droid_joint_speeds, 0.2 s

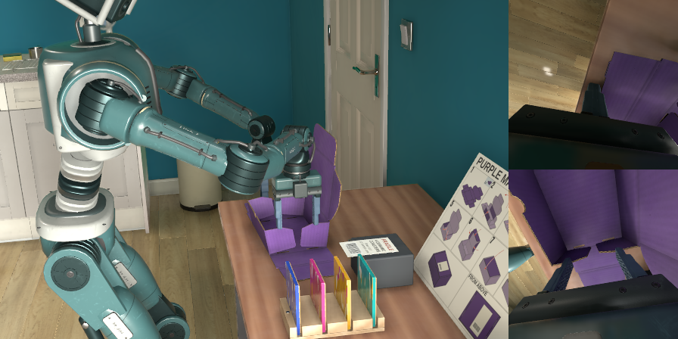R joints 66 26 -82 89 69 -86 -30, 464 -90 842, -1 1 -100, 100 3 -1, 79. L joints 61 52 -90 92 71 -69 47, 443 282 772, -1 0 -100, 6 -100 0, 0. Torso joints 417. Base. Camera 152 -1653 1520, 13 94 -32, 99 -15 -5

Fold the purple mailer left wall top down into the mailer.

[0.00, 0.00, 0.00, 0.00, 0.00, 0.00, 0.00, 0.26, 0.00, -0.06, 0.01, 0.01, -0.02, -0.03, 0.07, 1.00, -0.002, 0.000, 0.000, 0.00]
